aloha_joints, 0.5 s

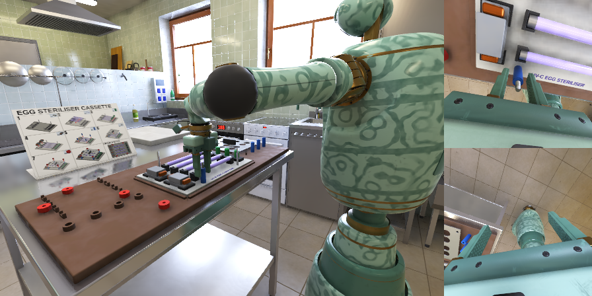R joints 140 68 -126 109 -109 109 -136, 426 -376 212, -1 0 -100, -69 -72 0, 110. L joints 68 85 -69 117 115 -100 -107, 372 424 72, 0 0 -100, 17 -98 0, 35. Torso joints 339. Base. Camera -158 823 323, 71 -65 -26, -68 -73 -3
[1.179, 1.489, -1.213, 2.047, 2.003, -1.750, -1.869, 0.32, 2.437, 1.184, -2.202, 1.895, -1.905, 1.899, -2.366, 1.00, 0.339, 0.000, 0.000, 0.000]

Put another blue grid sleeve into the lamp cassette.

[1.271, 1.480, -1.138, 2.070, 2.181, -1.953, -1.748, 0.32, 2.436, 1.184, -2.202, 1.894, -1.904, 1.899, -2.367, 1.00, 0.339, 0.000, 0.000, 0.000]
